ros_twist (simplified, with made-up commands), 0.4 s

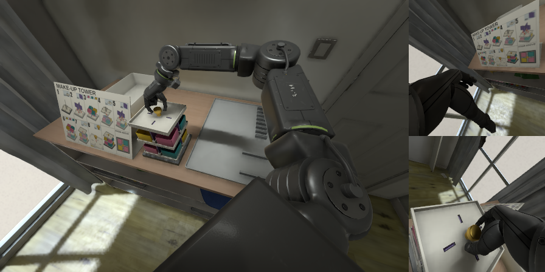R 571 -170 243, 0 -3 -100, 43 90 -3, 25, tips 13 13 105, 13 65 106, 5 37 62, -9 34 53, -18 33 47. L 504 264 306, 0 0 -100, -100 0 0, 81, tips 13 10 103, 18 -89 104, 3 -90 105, -11 -90 102, -24 -88 86. Base. Head -38 49. Camera 115 -48 583, 52 -40 -76, -61 -79 0

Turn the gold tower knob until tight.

right_twist: {linear: {x: 0.001, y: -0.001, z: 0.000}, angular: {x: 0.02, y: -0.01, z: 0.73}}
right_gripper: {position: 0.025}
right_thumb: {thumb_x: 0.000, thumb_y: 0.000, thumb_z: 0.000}
right_index: {index_x: 0.000, index_y: 0.000, index_z: 0.000}
right_middle: {middle_x: 0.000, middle_y: 0.000, middle_z: 0.000}
right_ring: {ring_x: 0.000, ring_y: 0.001, ring_z: 0.006}
right_little: {little_x: 0.000, little_y: 0.000, little_z: 0.002}
left_twist: {linear: {x: 0.001, y: 0.001, z: -0.001}, angular: {x: 0.00, y: 0.00, z: 0.00}}
left_gripper: {position: 0.081}
left_thumb: {thumb_x: 0.000, thumb_y: 0.000, thumb_z: 0.000}
left_index: {index_x: 0.000, index_y: 0.000, index_z: 0.000}
left_middle: {middle_x: 0.000, middle_y: 0.000, middle_z: 0.000}
left_ring: {ring_x: 0.000, ring_y: 0.000, ring_z: 0.000}
left_little: {little_x: 0.000, little_y: 0.000, little_z: 0.000}
cmd_vel: {linear: {x: 0.000, y: 0.000}, angular: {z: 0.000}}
head: {pan: 0.00, tilt: 0.00}
